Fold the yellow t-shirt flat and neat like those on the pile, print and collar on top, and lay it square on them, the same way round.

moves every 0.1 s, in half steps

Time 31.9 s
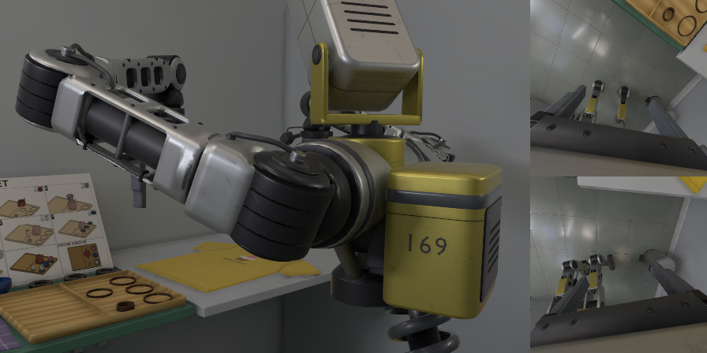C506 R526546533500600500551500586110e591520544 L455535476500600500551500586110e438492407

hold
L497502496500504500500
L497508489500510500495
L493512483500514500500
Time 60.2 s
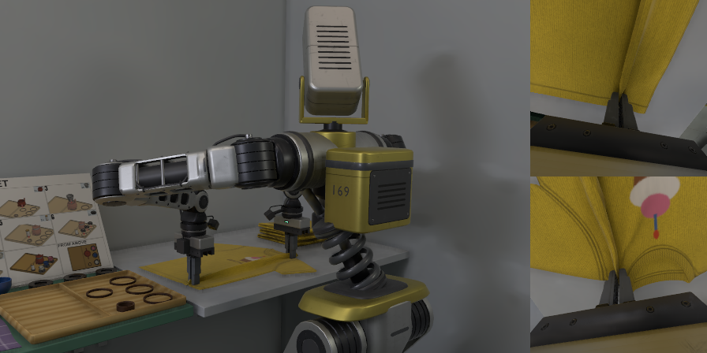C506 R521607654499600500429499570005e592543653 L454606586500600500571500430004e420534525

hold
R503508499
hold
hold
R503506499
hold
hold
R502508501
hold
hold
hold
R503506499
hold
hold
hold
R502508501
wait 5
R503506499
hold
hold
R502508501
hold
hold
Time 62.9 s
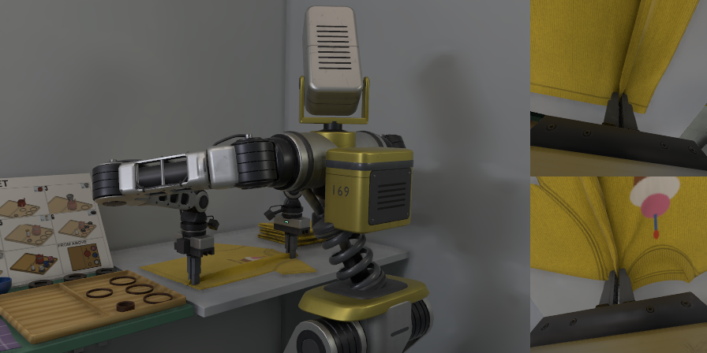C506 R521607654499600500429499570005e592543653 L454606586500600500571500430004e420534525

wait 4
R503506499
hold
hold
R502508501
hold
hold
hold
L498508499
hold
hold
R503506499 L498506499
hold
R502508501
hold
hold
hold
R503506499
hold
hold
R500500500 L498502499
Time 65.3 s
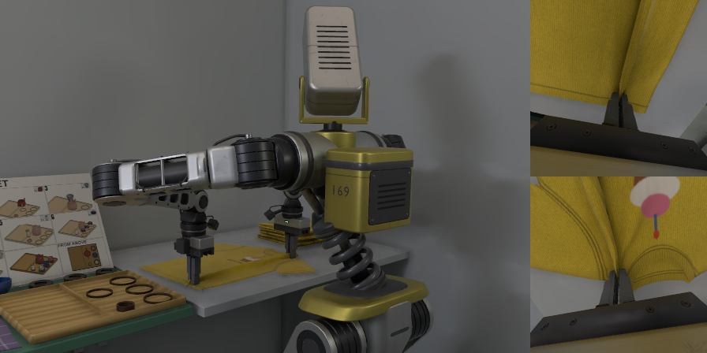C506 R521607654499600500429499570005e593543653 L453606586500600500571500430004e420534525

R499494502 L497494501
R498484504 L496486503
R498478504 L496480503
R498476504 L496476503
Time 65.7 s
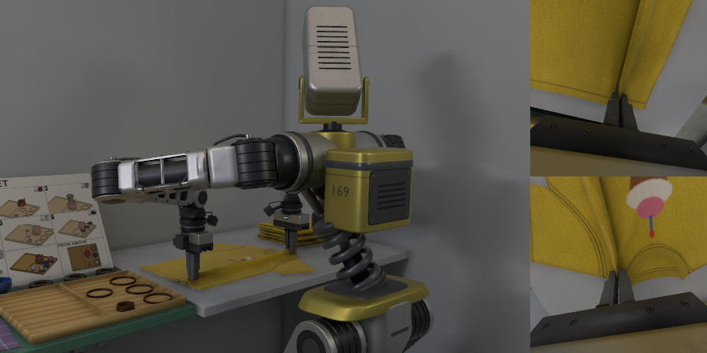C506 R520603654500600500429500570005e592542653 L453603586500600500571500430004e420533524

R498478504 L496478503
R498482504 L499482502498500499500
R498486504499500497500 L499486502
R499492502 L499490502
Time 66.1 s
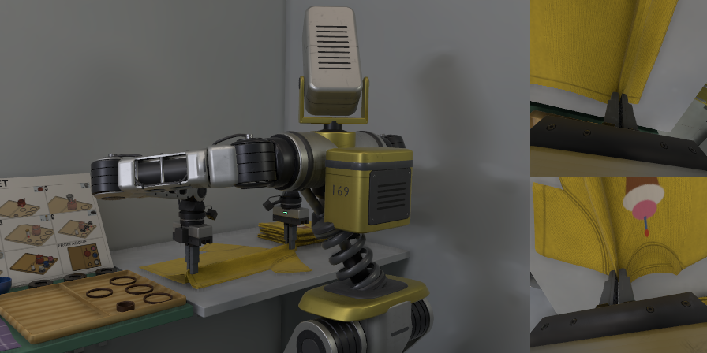C506 R520599655501600500429501570005e592541654 L452599587500600500571500430004e419531524

hold
R500500500
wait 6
R500498500
R499492502 L497494501
R497486505 L494486503
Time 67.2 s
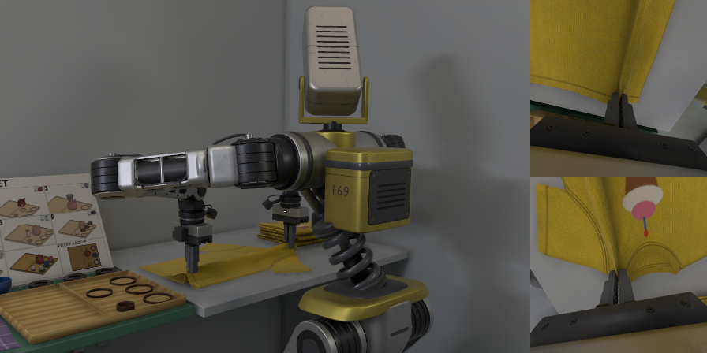C506 R520598655501600500429501570005e591540654 L452599587500600500571500430004e419530524

R496482507 L493480505
R494478506 L493478505
R493476505 L493476505
R492474507 L492474507
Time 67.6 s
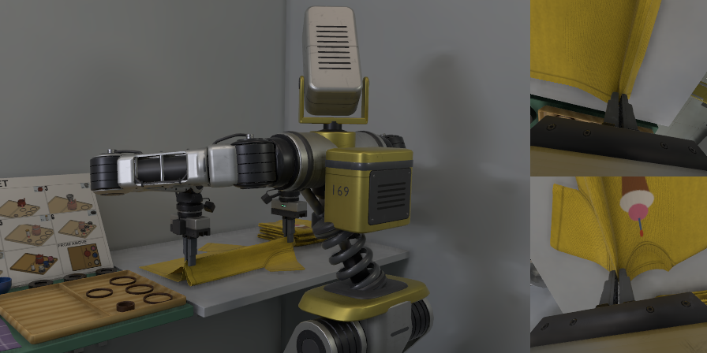C506 R519594657501600500429501570005e590539655 L451594588500600500571500430004e419528524

R492472511 L491474509
R489472512 L489472512
R489472512 L489470512
R486470513 L486470513
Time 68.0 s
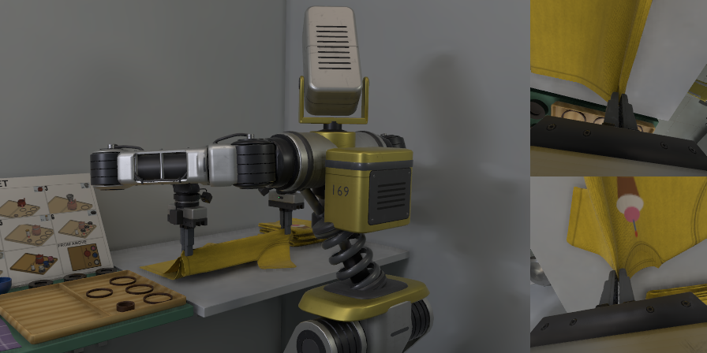C506 R516588659501600500429501570005e588537655 L448588590500600500571500430004e419526525

R485470515 L485470515
R485470515 L484470517
R484470517 L484470517
R482470517 L482470517
